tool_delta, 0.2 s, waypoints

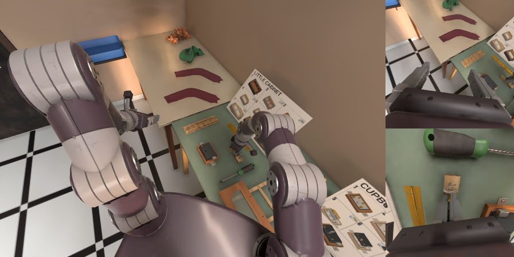R 240 835 449, 0 100 0, -75 0 -66, 8. L -201 551 473, 17 66 73, 96 5 -27, 94. Base. Camera 862, 0 81 59, 100 0 0

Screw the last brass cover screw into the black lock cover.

R500500485499501500493 L500500499500500500500 B500499500
